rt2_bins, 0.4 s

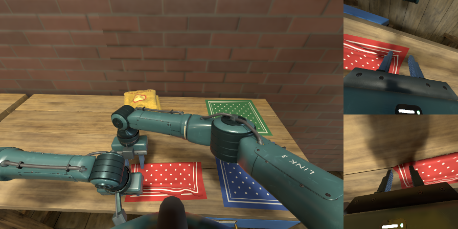R 412 137 840, -18 -2 -98, 4 -100 1, 45. L 316 136 842, 17 -1 -99, -2 100 -1, 42. Base. Head 0 42. Camera 113 0 1360, 74 0 -67, 0 -100 0

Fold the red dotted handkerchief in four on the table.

0 128 128 123 128 128 128 151 128 128 123 128 128 128 157 128 128 128 128 128
